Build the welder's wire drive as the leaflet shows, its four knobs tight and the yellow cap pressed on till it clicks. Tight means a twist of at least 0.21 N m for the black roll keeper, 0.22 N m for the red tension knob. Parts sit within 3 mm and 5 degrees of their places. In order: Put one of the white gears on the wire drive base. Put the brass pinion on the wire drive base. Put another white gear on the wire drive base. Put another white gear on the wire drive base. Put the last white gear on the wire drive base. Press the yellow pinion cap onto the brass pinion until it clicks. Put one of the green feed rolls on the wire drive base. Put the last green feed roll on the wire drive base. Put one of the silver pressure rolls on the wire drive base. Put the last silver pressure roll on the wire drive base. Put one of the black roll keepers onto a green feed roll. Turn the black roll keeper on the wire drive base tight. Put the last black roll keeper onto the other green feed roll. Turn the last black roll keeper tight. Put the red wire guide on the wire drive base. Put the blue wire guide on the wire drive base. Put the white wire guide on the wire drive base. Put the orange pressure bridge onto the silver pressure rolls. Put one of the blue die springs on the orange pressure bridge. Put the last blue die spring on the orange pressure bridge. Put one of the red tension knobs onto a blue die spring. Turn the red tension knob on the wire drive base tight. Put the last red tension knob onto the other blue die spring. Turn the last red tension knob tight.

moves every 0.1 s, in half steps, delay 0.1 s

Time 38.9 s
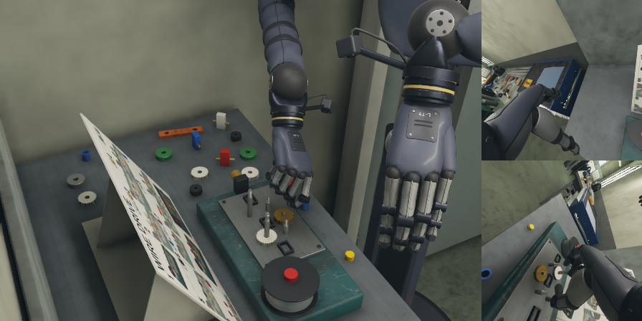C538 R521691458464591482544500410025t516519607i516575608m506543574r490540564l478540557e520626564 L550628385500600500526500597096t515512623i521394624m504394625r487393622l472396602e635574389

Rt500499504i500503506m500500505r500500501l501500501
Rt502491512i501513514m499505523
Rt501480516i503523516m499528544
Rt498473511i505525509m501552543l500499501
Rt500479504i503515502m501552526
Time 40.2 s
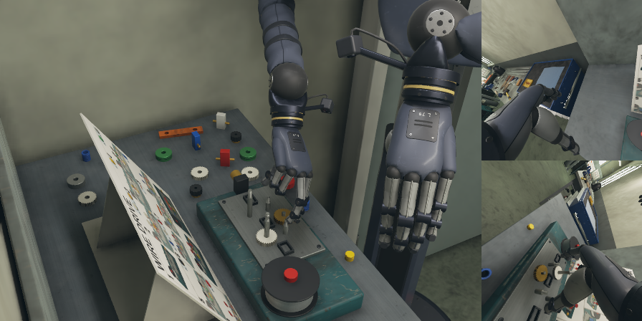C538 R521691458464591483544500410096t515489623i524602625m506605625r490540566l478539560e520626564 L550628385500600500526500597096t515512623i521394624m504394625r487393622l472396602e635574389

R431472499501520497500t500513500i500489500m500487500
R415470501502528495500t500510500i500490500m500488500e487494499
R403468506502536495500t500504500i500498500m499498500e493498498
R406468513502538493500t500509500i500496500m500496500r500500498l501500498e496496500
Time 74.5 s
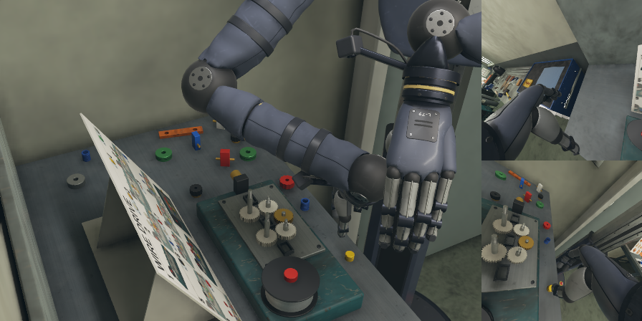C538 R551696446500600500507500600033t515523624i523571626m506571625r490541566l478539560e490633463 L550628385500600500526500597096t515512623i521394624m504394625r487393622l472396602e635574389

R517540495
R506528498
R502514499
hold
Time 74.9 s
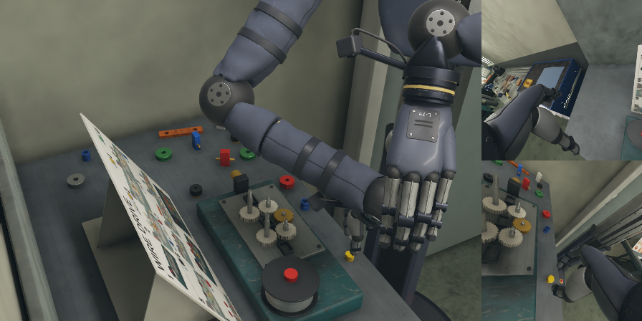C538 R555705444500600500507500600033t515523624i523571626m506571625r490541566l478539560e496637461 L550628385500600500526500597096t515512623i521394624m504394625r487393622l472396602e635574389

R500500500
R498500501500502500500
R498502501t500501500i500499500m500499500
R500512500t500505499i500496499m500497499r500500499l501500499
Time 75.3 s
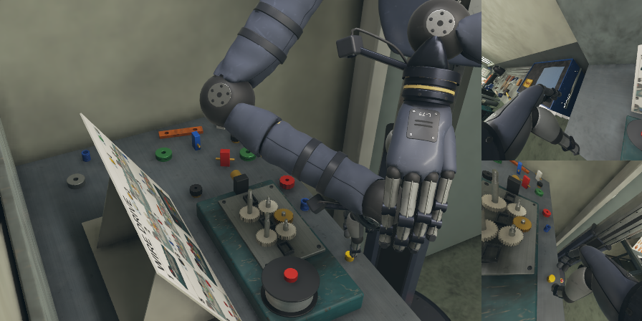C538 R555706445500600500508500600033t515523624i523571626m506571625r490541566l478539560e496637461 L550628385500600500526500597096t515512623i521394624m504394625r487393622l472396602e635574389

R500522500t500502500i500498500m500498500r500500501l501500500
R498528501t500504499i500497499m500498499r499500500
R497528499t500501500i500498500m500497500r500500501
R498524501i500499500m500499500
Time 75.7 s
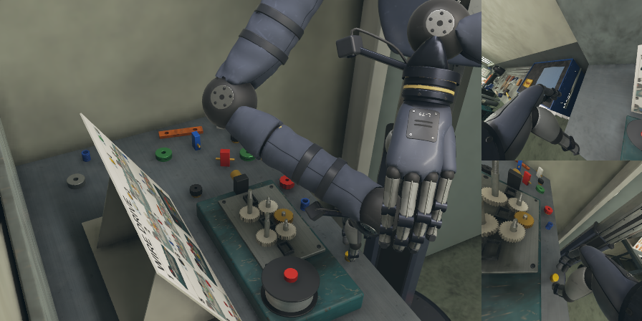C538 R555710444500600500508500600026t515526624i523567625m506568625r490540566l479539560e497639462 L550628385500600500526500597096t515512623i521394624m504394625r487393622l472396602e635574389

R498518501t500505500i500498500m500498500r500500498l500501498
Rt500499500i501500500m500500501r500499500l500501500
Rt500503500i500498500m500498500r500500499l500500499
R503500501t500498500i500501500m500501500r500500501l500500501
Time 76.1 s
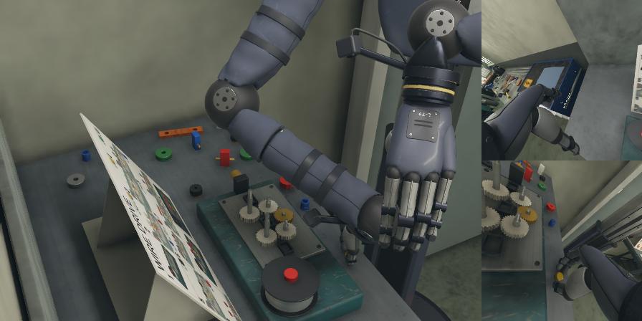C538 R555714444500600500508500600023t515528624i524566625m506566625r490540565l479540559e498640462 L550628385500600500526500597096t515512623i521394624m504394625r487393622l472396602e635574389

Rt500504500i500499500m500498499r500501500
Rt500501500i500497500m500497500r500500501l500500501
Rt500503500i500496500m500496500
Rt500503500i500496500m500496500
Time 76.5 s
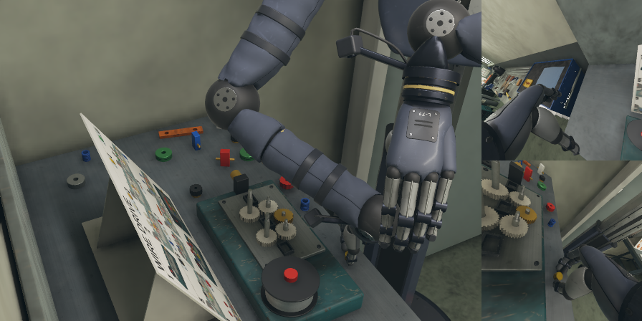C538 R555714445500600500508500600019t515530624i524564625m506564625r490540566l479539560e498640462 L550628385500600500526500597096t515512623i521394624m504394625r487393622l472396602e635574389

Ri500496500m500495500
Rt500503500i500496500
Rt500498500i500495500m500498500
Rt499500500i500499500
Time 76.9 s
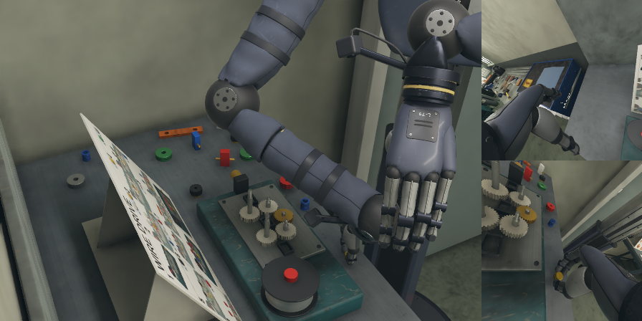C538 R555714445500600500508500600013t515532624i524560625m506560625r490540566l479539560e498640462 L550628385500600500526500597096t515512623i521394624m504394625r487393622l472396602e635574389

Rt500505499i499499499m500498499r500500499l500500499
Rt501509498i499499499m500497499r500500497l500500497
Rt501507498l501500497
Rr500500497
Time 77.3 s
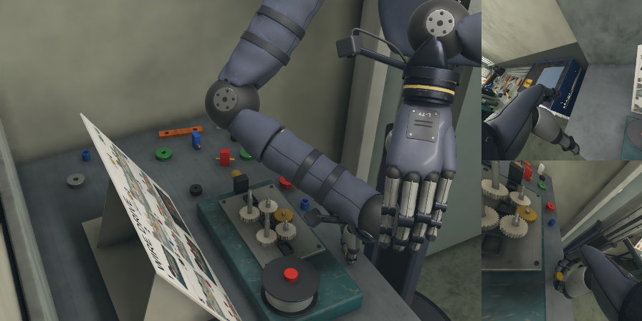C538 R555714445500600500508500600012t515533624i523560625m506559625r490540564l478539558e498640462 L550628385500600500526500597096t515512623i521394624m504394625r487393622l472396602e635574389

Rm500496499r500500497l501501498
Ri500497499r500500497l500500498
Rr500500497l500500498
R500490500r500501498l500500498
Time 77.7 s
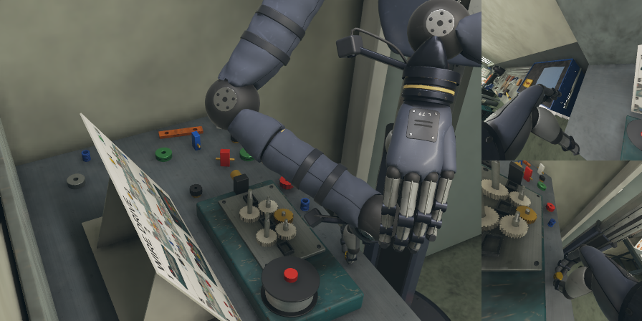C538 R555714445500600500508500600011t515533624i524559625m507559626r490540561l479540555e498640462 L550628385500600500526500597096t515512623i521394624m504394625r487393622l472396602e635574389

R500472500t500506499m499496498r500501498
R494456502l500501498
R486444508r499501498
R469438514500504500500t500507498l500501499
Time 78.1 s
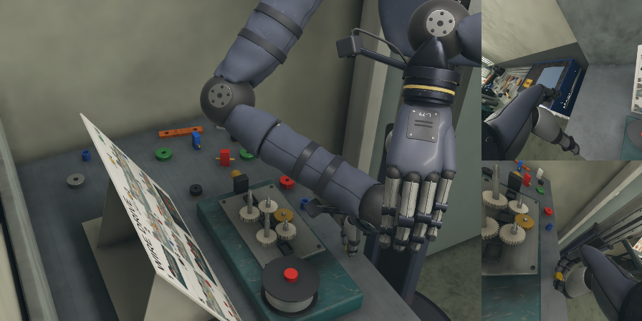C538 R554707445500600500508500600011t515533624i524559625m506559625r490541559l479540553e496638462 L550628385500600500526500597096t515512623i521394624m504394625r487393622l472396602e635574389

R447438523500506500500l500501499
R428446535500508500500t501508498i499497499r500501499
R417452541500510500500
R417462541503510501500r500501499l500500499
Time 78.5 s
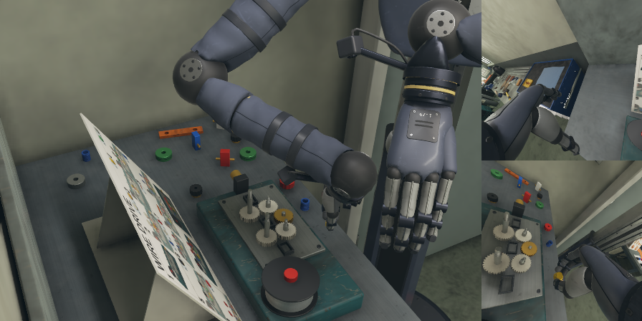C538 R542694450500600499513501599011t516533624i524559625m506559625r490542557l478542552e484631469 L550628385500600500526500597096t515512623i521394624m504394625r487393622l472396602e635574389

R422474537503510501500
R435490532500508500500
R449506524500506500500
R465516516
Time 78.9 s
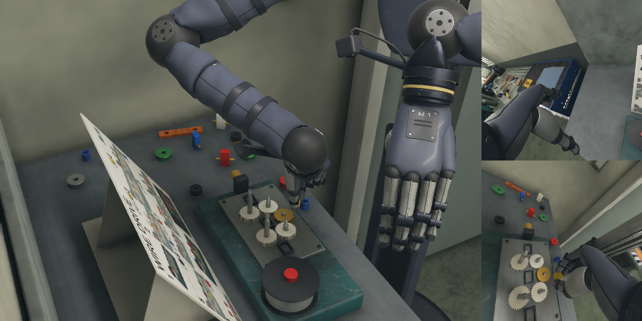C538 R527690458500600500519500598011t516533624i523559625m506559625r490543556l478541551e472621482 L550628385500600500526500597096t515512623i521394624m504394625r487393622l472396602e635574389

R481522507503502501500
R493518505
R500508500500500500500t499507498r500501499
hold
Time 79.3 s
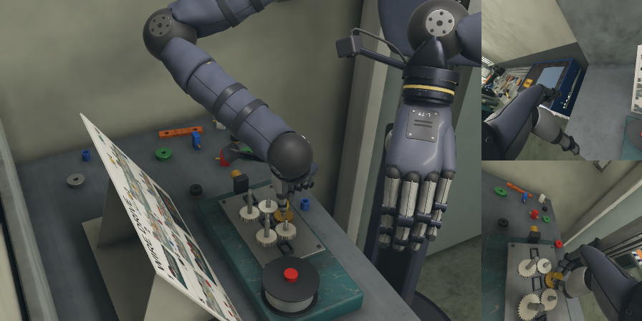C538 R523694460500600501520499598011t516533624i523559625m506559625r490543556l478541551e471619485 L550628385500600500526500597096t515512623i521394624m504394625r487393622l472396602e635574389

R500500500
hold
R500502500
R501504497
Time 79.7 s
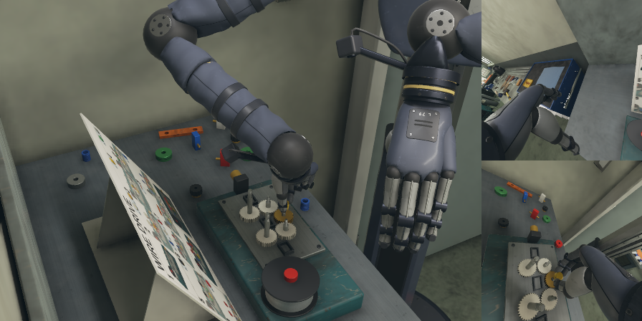C538 R523694460500600500520500598011t515533624i523559625m506559625r490543556l478541551e470619486 L550628385500600500526500597096t515512623i521394624m504394625r487393622l472396602e635574389

R502506499
R500508500
R500510500
R500510500
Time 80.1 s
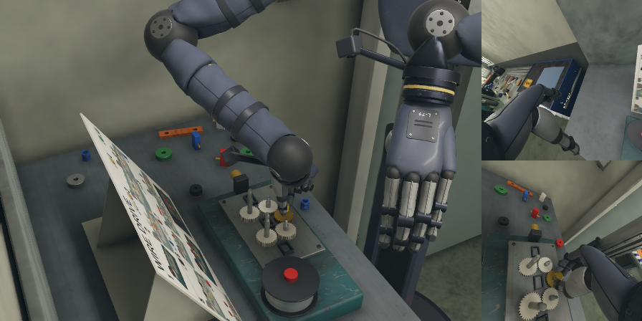C538 R523695459500600500520500598011t515533624i523559625m506559625r490543556l478541551e471620485 L550628385500600500526500597096t515512623i521394624m504394625r487393622l472396602e635574389

R500508500
R500508500
R500510500
R501510502
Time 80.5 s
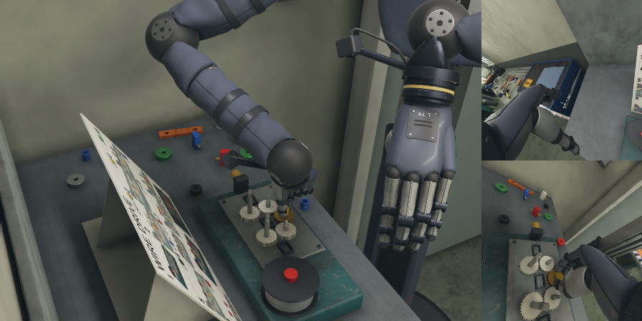C538 R523697459500600500520500598011t515533624i523559625m506559625r490543556l478541551e471621485 L550628385500600500526500597096t515512623i521394624m504394625r487393622l472396602e635574389

R501508502
hold
hold
Rt501512497i499495499m500494498r500500501
R500504500t503525490i498489496m500488494r500499502l501500502
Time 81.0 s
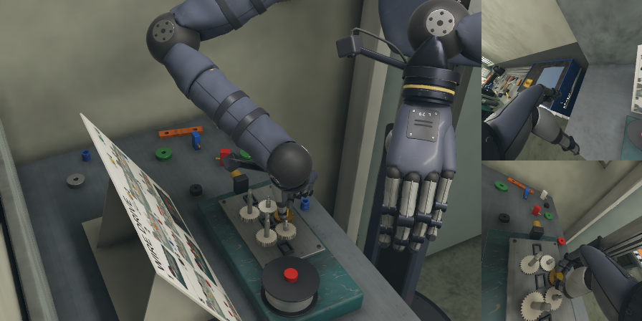C538 R523698459500600500520500598011t515533624i523559625m506559625r490543556l478541551e472621485 L550628385500600500526500597096t515512623i521394624m504394625r487393622l472396602e635574389

R500506500t505538481i497482493m499481490l501500501
Rt505540478i497480491m499480488r499500500
R501508502t505539478r500500499l500500499
R501510502i495482492m498479488
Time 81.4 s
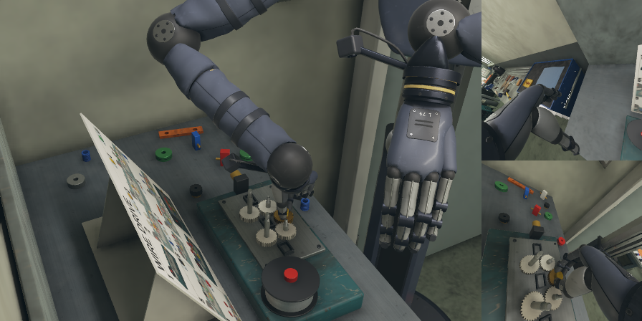C538 R523699459500600500520500598006t515536623i526555624m506559625r490543557l478541552e472621485 L550628385500600500526500597096t515512623i521394624m504394625r487393622l472396602e635574389

R501510504i493487493r500500499
R502510506m501479488
R504512505t506536480i495483492
hold
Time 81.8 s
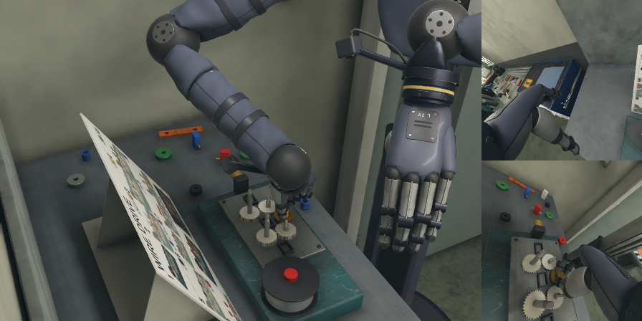C538 R523699459500600500520500598005t514537623i525556624m503558624r490543556l478541551e472622485 L550628385500600500526500597096t515512623i521394624m504394625r487393622l472396602e635574389

Rt506536479m501481490
hold
hold
R498506507
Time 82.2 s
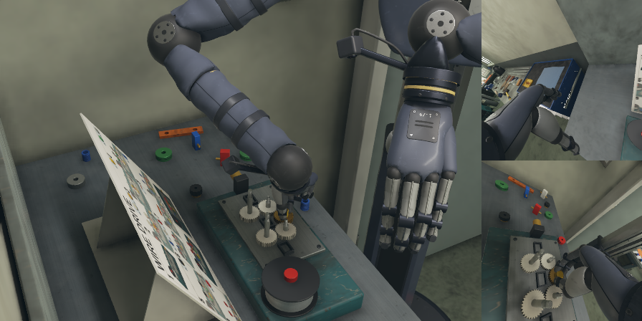C538 R523699459500600500520500598007t517537623i526558625m507559625r490543556l478541551e472622485 L550628385500600500526500597096t515512623i521394624m504394625r487393622l472396602e635574389

R496502506t502529487i495484493m497484492
R496500506t500511496i498494498m498495497
Rt500499500i501501500m500501500
R501502504t501498500i501503500m502503500
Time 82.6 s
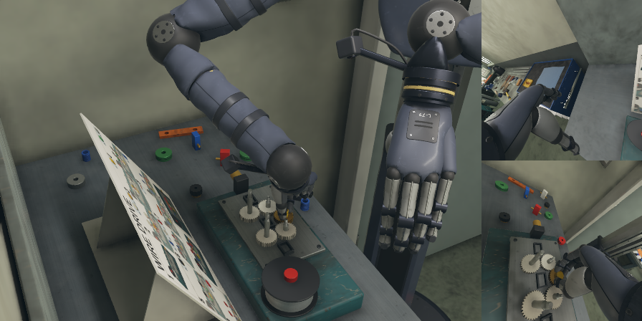C538 R523699459500600500520500598008t515535623i525558625m505559625r490543556l478541551e472622485 L550628385500600500526500597096t515512623i521394624m504394625r487393622l472396602e635574389

Rt501498499i501504500m502504500
Rt501498499i500505500m501505500
Rt500495500i499506500m500506500r500499502l500500503
Rt499494501i498505500r500498507l500499503
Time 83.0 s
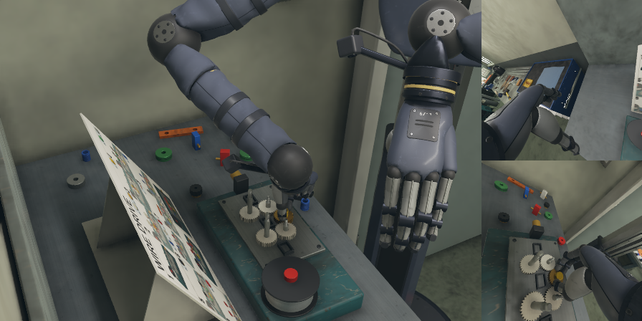C538 R523699459500600500520500598017t516531623i526563625m508564625r490543556l478541551e472622485 L550628385500600500526500597096t515512623i521394624m504394625r487393622l472396602e635574389

Rt499496501l501498506
Rr500499503
Rt499500501m499500501r500500502l500500503
Rr500500502l500500502
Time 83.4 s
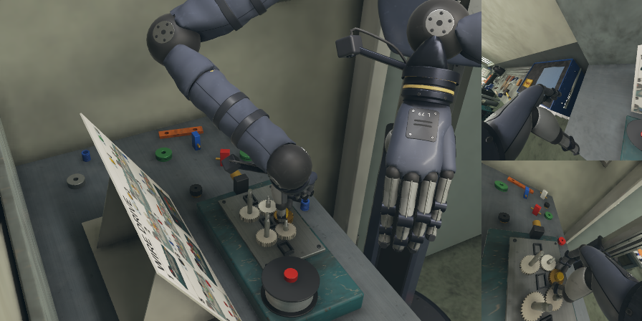C538 R523699459500600500520500598026t516526624i524567625m507567625r490541563l479539557e472622485 L550628385500600500526500597096t515512623i521394624m504394625r487393622l472396602e635574389

hold
R500498500t499501500r500500502
R500482500l501500501
R501462502t500496500i499504501m500504500
R498448507t500487500i499512501m500512500
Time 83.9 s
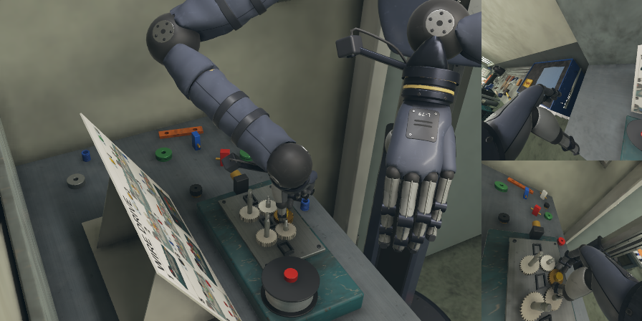C538 R523698459500600500520500598025t515527625i524567625m506567626r490540565l478539559e472621485 L550628385500600500526500597096t515512623i521394624m504394625r487393622l472396602e635574389

R497444514500502500500t500485500i500514500m500514500
R492454533
R487468559500504500500
R479484583500504500500
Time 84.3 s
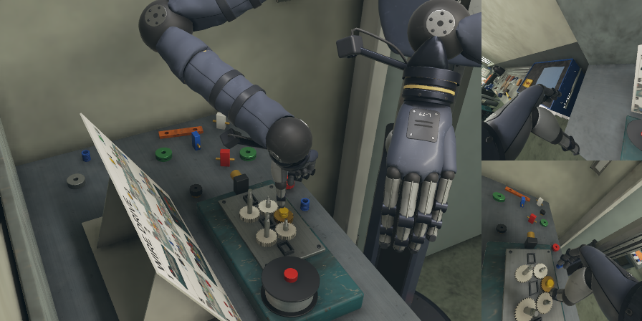C538 R522687463500600500521500598052t515513625i524580625m506580626r490540566l479539559e468615489 L550628385500600500526500597096t515512623i521394624m504394625r487393622l472396602e635574389

R476496598500506500500
R475506605500506500500
R475514606500506500500
R475520605500506500500
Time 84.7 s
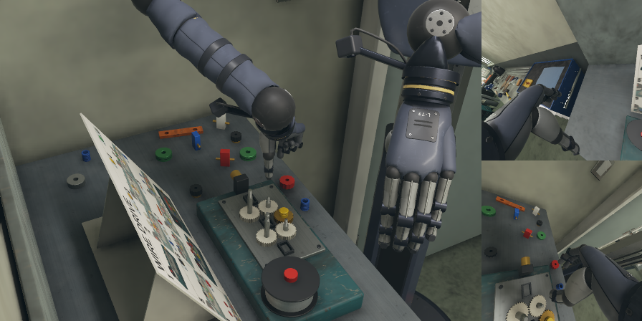C538 R517686482500600500525500597055t515511625i524582625m506582626r490540566l479539559e463604504 L550628385500600500526500597096t515512623i521394624m504394625r487393622l472396602e635574389

R475522605502506499500
R474526603502506499500
R475532600499506498500
R477538595
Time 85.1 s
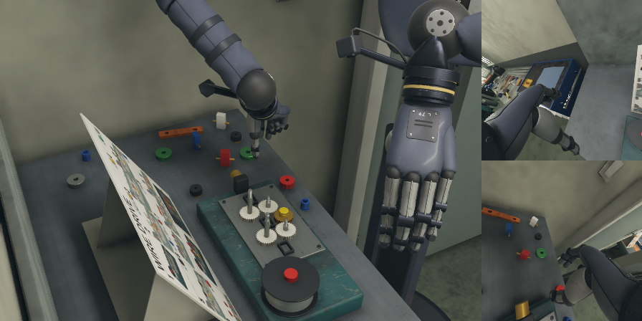C538 R512691505500600500529500596055t515511625i524582625m506582626r490540566l479539559e462591515 L550628385500600500526500597096t515512623i521394624m504394625r487393622l472396602e635574389

R480542585500504500500
R484546564
R489546543
R495538521500502500500
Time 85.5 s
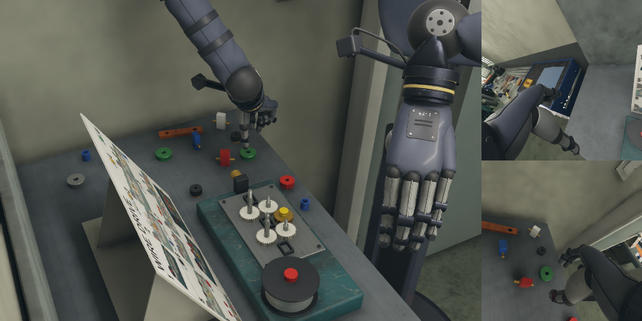C538 R507700522500600499532501595055t515511625i524582625m506582626r490540566l479539559e462588519 L550628385500600500526500597096t515512623i521394624m504394625r487393622l472396602e635574389

R499526509
R501514502
hold
hold
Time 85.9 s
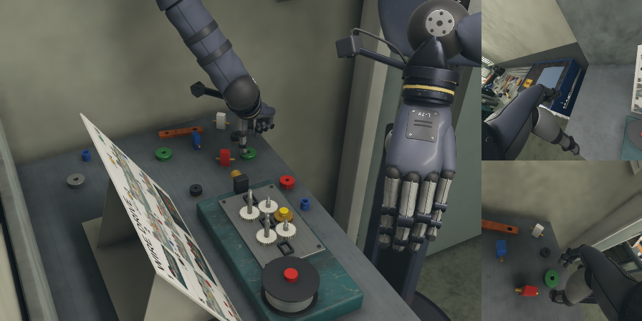C538 R506706525500600499533501594055t515511625i524582625m506582626r490540566l479539559e462592518 L550628385500600500526500597096t515512623i521394624m504394625r487393622l472396602e635574389

hold
R499512498t501504500i500499500m500498499
R499524498502500499500t501510499i499496500m500495499r500500499l500500499
R500530500t500504500i500498500m500498500r500499500l500499500
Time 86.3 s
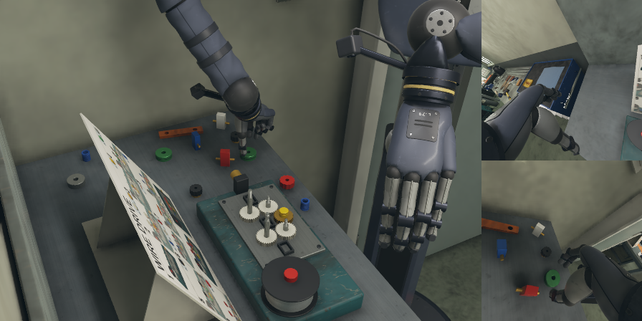C538 R506707525500600499533501594052t515513625i524581625m506581625r490540566l479539559e463593518 L550628385500600500526500597096t515512623i521394624m504394625r487393622l472396602e635574389

R498528501t500508499i499495500m500496500r500500498l500500498
R500522500t500499500i500499500m500499500r500500501l500500501
R500514500t500506500i500497500m500497500r500501500l500501500
R500508500t500497500i500499500m500499500r500500501l500500501
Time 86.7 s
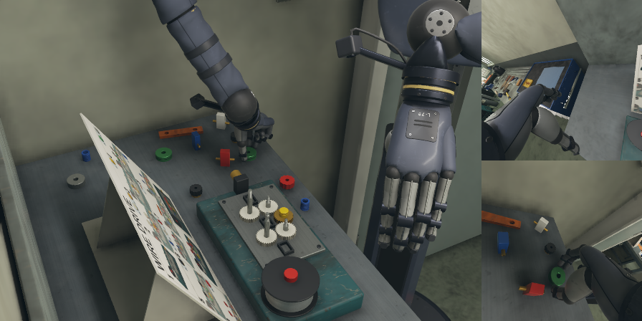C538 R506713525500600500533500594042t515520624i523577625m506577625r490540565l479539559e463598517 L550628385500600500526500597096t515512623i521394624m504394625r487393622l472396602e635574389

hold
Rt500496500
Rt500504500i500496500m500496500
Rt500504500i500495500m500495500
Rt500504500
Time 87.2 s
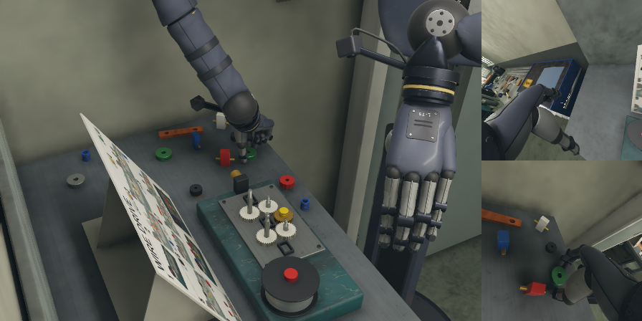C538 R506714525500600500533500594042t515518624i523575625m506575625r490540566l478539559e464599517 L550628385500600500526500597096t515512623i521394624m504394625r487393622l472396602e635574389

Rt500504500i500495500m500495500
Rt500499500i500495500m500501500
Rt500503500i500499500m500498500
Rt501510498i500497499m500496498r500500498l501500498
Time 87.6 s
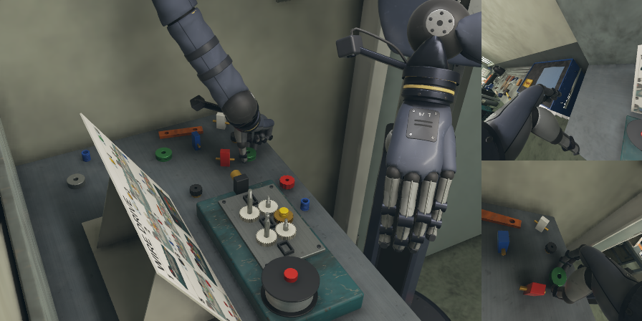C538 R506713525500600500533500594036t515520624i524570626m506571625r490540566l478539559e464599517 L550628385500600500526500597096t515512623i521394624m504394625r487393622l472396602e635574389

Rt501516497i499495499m500493498r500500497
Rt501511498i499496499m500495499l501501497
Rt500512498i499494499m500493499r500500497
Rm500493498r500500497l501500498
Ri500493499l500500498
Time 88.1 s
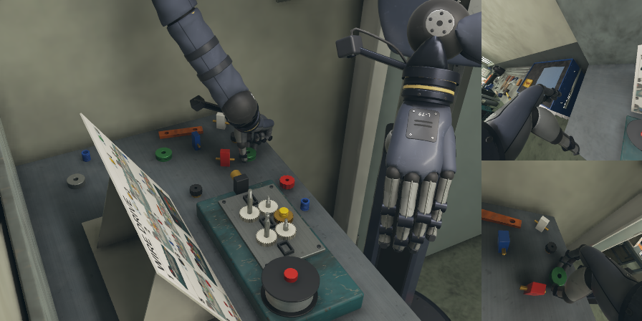C538 R506714525500600500533500594033t515523624i523571625m506571625r490540562l479540556e464599517 L550628385500600500526500597096t515512623i521394624m504394625r487393622l472396602e635574389

Rt501513498r500500497l500500498
R500496500t501514497l500500498
R500482500r500501497l500501498
R502462499t501515497l500501498
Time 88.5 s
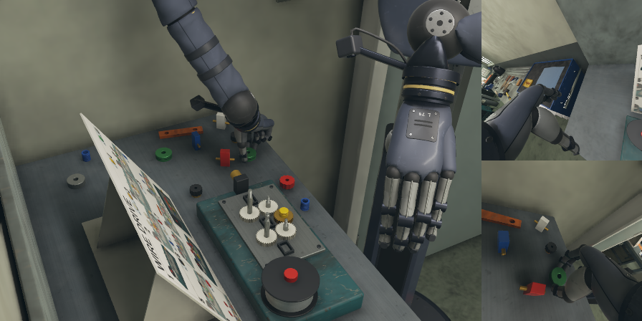C538 R506713525500600500533500594033t515522624i524570626m506570625r490540559l479540554e463599517 L550628385500600500526500597096t515512623i521394624m504394625r487393622l472396602e635574389

R503444490i499493498l500501498
R505432474t501516496m499492497r500501499
R508432450t501517496i498492498l500501499
R511436425
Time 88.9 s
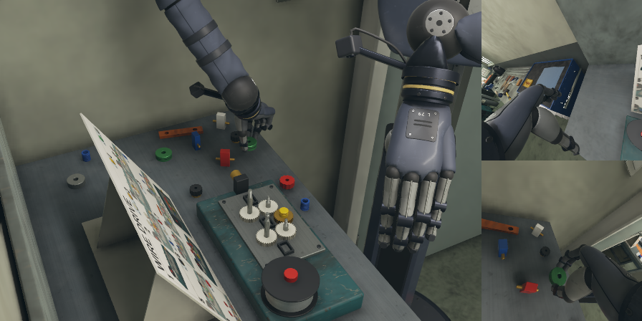C538 R506704524500600500533500594032t515523624i524570625m506570625r490541557l478541552e462590518 L550628385500600500526500597096t515512623i521394624m504394625r487393622l472396602e635574389

R513446409i499492498r499501499
R515454402
R516462399
R515466397
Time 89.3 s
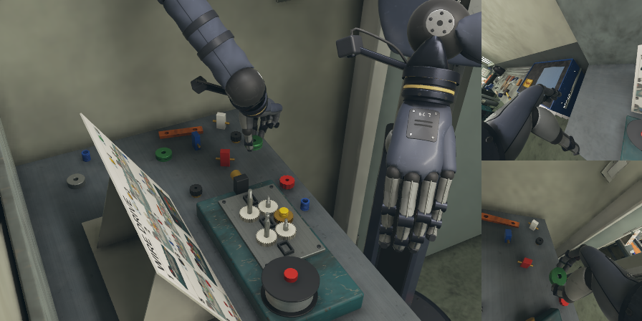C538 R509690505500600500533500594032t515523624i524570625m506570625r490542556l478542551e462589516 L550628385500600500526500597096t515512623i521394624m504394625r487393622l472396602e635574389

R517470395e500546451
R517476395
R515486397
R515498406
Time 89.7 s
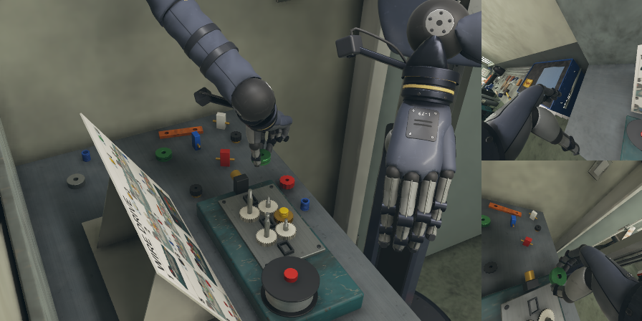C538 R513684483500600500533500594032t515523624i524570625m506570625r490542556l478542551e462598507 L550628385500600500526500597096t515512623i521394624m504394625r487393622l472396602e635574389

R512514427
R508526450
R504528473
R502524488
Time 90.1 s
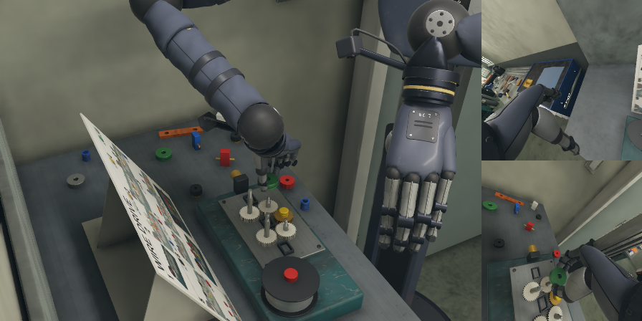C538 R515686467500600501533499594032t515523624i524570625m506570625r490542556l478542551e464608496 L550628385500600500526500597096t515512623i521394624m504394625r487393622l472396602e635574389

R502514499
hold
hold
hold
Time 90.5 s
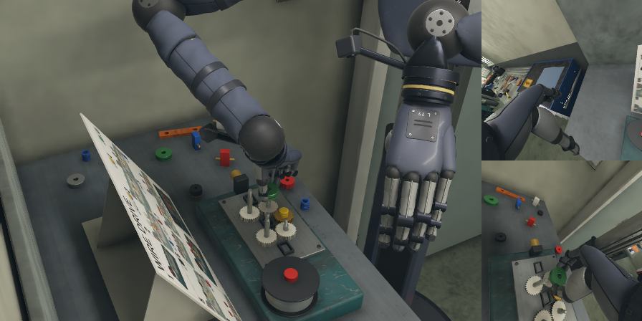C538 R515690465500600500533500594032t515523624i524570625m506570625r490542556l478542551e465611494 L550628385500600500526500597096t515512623i521394624m504394625r487393622l472396602e635574389

R501502502
R501504504
R501508504
R501510502
R500510500
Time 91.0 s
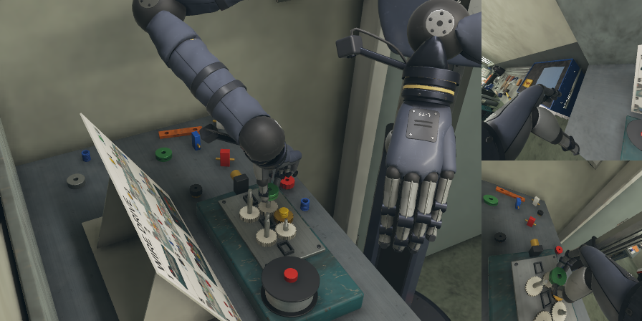C538 R515691466500600500533500594032t515523624i524570625m506570625r490542556l478542551e465611495 L550628385500600500526500597096t515512623i521394624m504394625r487393622l472396602e635574389

R502508499
R502508499
R500510500
R500510500
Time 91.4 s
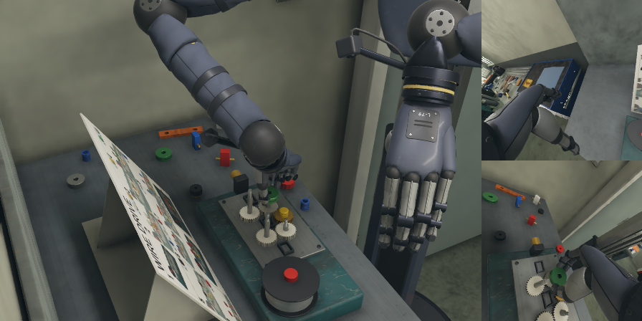C538 R516693466500600500533500594032t515523624i524570625m506570625r490542556l478542551e466612494 L550628385500600500526500597096t515512623i521394624m504394625r487393622l472396602e635574389

R500510500
R500508500
R500508500
R500510500
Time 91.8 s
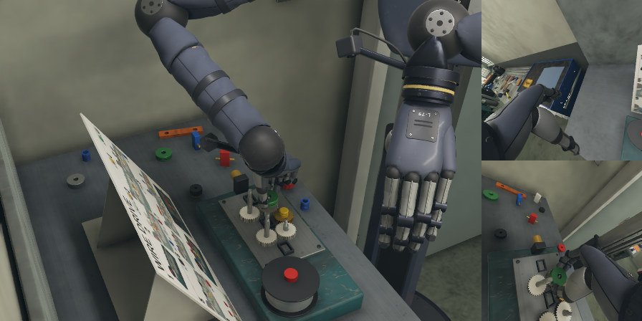C538 R515695465500600500533500594032t515523624i524570625m506570625r490542556l478542551e466613494 L550628385500600500526500597096t515512623i521394624m504394625r487393622l472396602e635574389

R501510502
R500510500
R500510500t501513497i499494499m501494499
Rt500504500i500498500m500498500
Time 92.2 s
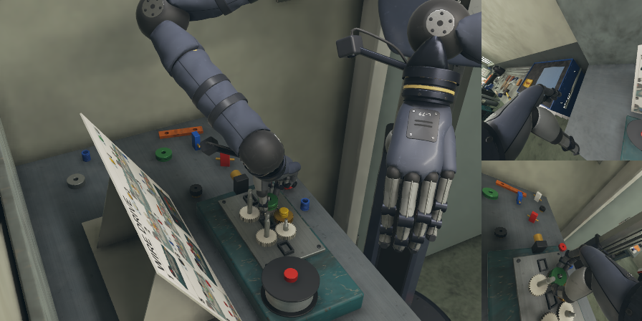C538 R515698466500600500533500594032t515523624i524570625m506570625r490542556l478542551e467614494 L550628385500600500526500597096t515512623i521394624m504394625r487393622l472396602e635574389

Rt500499500i500501500m500501500
Rt500498500i500502500m499502500
Rt500497500i500503500m500503500
Rt500496500i500504500m500504500
Rt500495500i500505500m500505500r500500503l501498502
